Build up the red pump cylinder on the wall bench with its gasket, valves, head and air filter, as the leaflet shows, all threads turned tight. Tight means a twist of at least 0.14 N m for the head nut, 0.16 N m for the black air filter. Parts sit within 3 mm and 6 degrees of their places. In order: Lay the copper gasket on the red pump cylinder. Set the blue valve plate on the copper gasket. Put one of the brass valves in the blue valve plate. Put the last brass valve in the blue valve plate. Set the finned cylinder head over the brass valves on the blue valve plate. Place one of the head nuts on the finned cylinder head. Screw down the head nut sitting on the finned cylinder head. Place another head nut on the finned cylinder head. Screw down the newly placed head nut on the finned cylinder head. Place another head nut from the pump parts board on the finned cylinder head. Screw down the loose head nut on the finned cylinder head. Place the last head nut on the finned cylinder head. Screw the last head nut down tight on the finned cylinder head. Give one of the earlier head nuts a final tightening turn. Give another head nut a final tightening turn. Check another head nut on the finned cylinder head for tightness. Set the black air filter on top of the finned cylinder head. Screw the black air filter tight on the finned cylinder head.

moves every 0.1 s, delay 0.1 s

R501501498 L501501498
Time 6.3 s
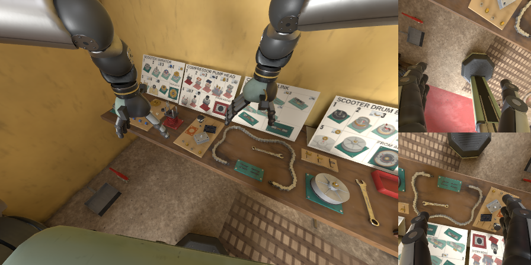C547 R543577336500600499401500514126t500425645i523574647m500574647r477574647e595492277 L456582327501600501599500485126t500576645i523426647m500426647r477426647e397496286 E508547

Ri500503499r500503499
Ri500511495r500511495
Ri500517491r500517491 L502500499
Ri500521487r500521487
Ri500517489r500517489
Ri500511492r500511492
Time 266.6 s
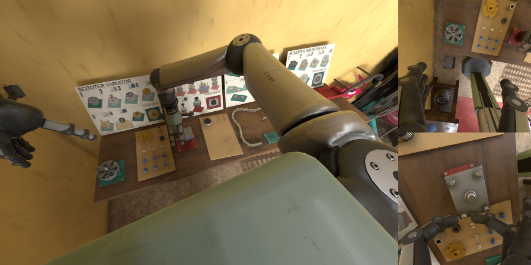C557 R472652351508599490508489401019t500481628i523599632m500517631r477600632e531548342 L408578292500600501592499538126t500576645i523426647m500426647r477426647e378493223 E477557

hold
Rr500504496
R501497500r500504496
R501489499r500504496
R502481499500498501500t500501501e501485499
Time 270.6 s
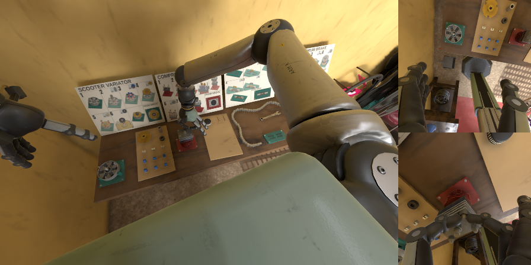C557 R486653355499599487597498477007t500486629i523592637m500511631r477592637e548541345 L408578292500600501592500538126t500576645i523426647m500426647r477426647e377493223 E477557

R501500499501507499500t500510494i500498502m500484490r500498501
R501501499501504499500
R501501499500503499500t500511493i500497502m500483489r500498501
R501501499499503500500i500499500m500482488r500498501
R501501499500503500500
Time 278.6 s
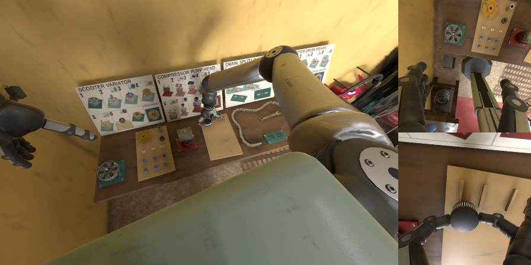C557 R514676382501600501590499543042t500469629i523602629m500528631r477602629e560556344 L408578292500600501592500538126t500576645i523426647m500426647r477426647e377493223 E477557

Rt500506498i500496503m500493497r500496504
Rt500507497i500494505m500488495r500494505
Ri500494505r500494505
Ri500494505r500494505
Ri500494505r500494505
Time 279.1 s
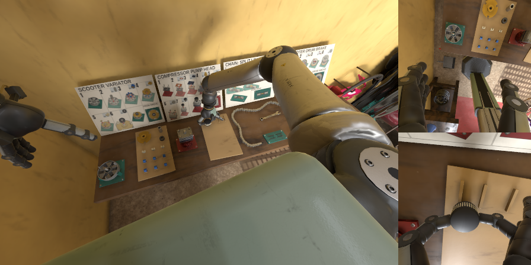C557 R514676382500600501590499543039t500471629i523597633m500528630r477597634e560556344 L408578292500600501592500538126t500576645i523426647m500426647r477426647e377493223 E477557

Ri500493505r500493505
Ri500493504
Ri500493504
Ri500493504r500496503
Ri500493504r500495503
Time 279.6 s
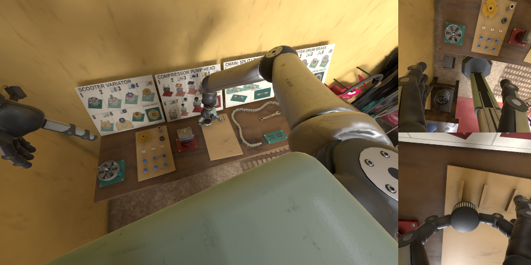C557 R514676382500600501590499543039t500471628i523588640m500528630r477589639e560556344 L408578292500600501592500538126t500576645i523426647m500426647r477426647e377493223 E477557

Ri500493504r500496502
R501500499i500494503r500499500
R502500499r500499501
Rr500496502
Rr500497501
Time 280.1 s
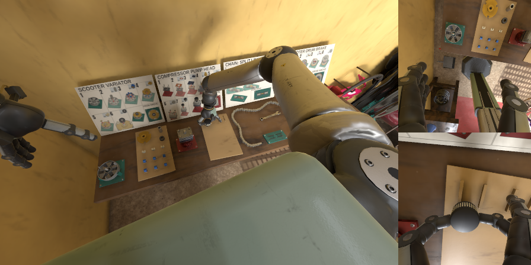C557 R514676382500600501590499543039t500471628i523579645m500528630r477586642e560556344 L408578292500600501592500538126t500576645i523426647m500426647r477426647e377493223 E477557

Rr500501499
Rr500499500
R500495499r500497501
R500489499
R499481498500499500500r500496502
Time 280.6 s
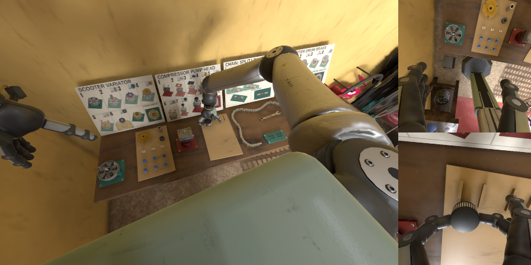C557 R514675382501600501590499543039t500471628i523578645m500528630r477582644e560555344 L408578292500600501592500538126t500576645i523426647m500426647r477426647e377493223 E477557

R498474497500497500500
R494469493500494500500
R490467488500491500500
R485467483500489500500
R480467478500487500500
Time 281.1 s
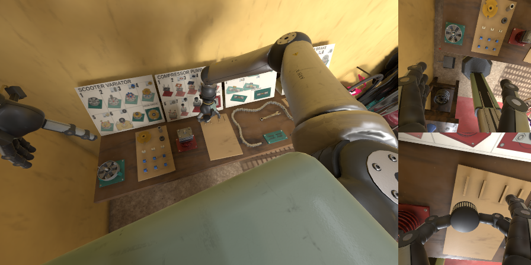C557 R511662379500600501586499550039t500471628i523578645m500528630r477578645e563546344 L408578292500600501592500538126t500576645i523426647m500426647r477426647e377493223 E477557

R474469472499487500500
R469470467499487500500e483479499
R466471464500487500500
R466472463500488499500
R468473466500488500500
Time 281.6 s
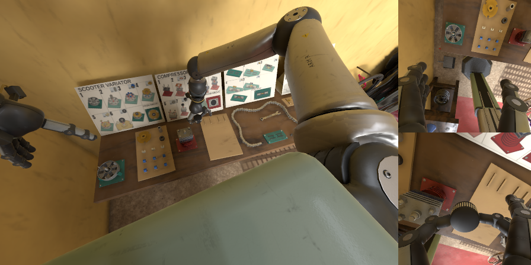C557 R497645364500600502572499570039t500471628i523578645m500528630r477578645e558534344 L408578292500600501592500538126t500576645i523426647m500426647r477426647e377493223 E477557

R473475471500487500500
R478481476499488500500
R484489481499489500500
R490500487500491500500
R495512493500495500500
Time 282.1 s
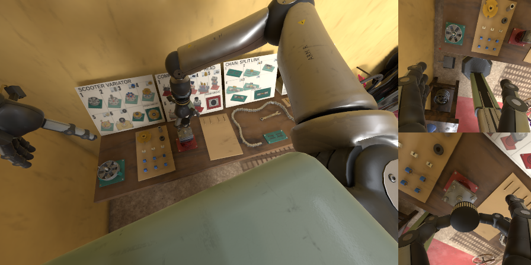C557 R482634349500600502553499585039t500471628i523578645m500528630r477578645e548528342 L408578292500600501592499538126t500576645i523426647m500426647r477426647e377493223 E477557

R499515497499498500500
hold
hold
R501499499
hold
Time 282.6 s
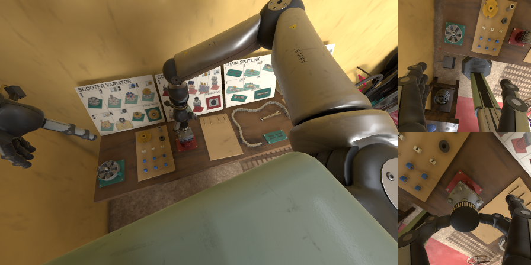C557 R481639348500600501550499587039t500471628i523578645m500528630r477578645e546530343 L408578292500600501592500538126t500576645i523426647m500426647r477426647e377493223 E477557

R501500499
R501502500500500499500
R501504500
R501505500499500499500
R501504499
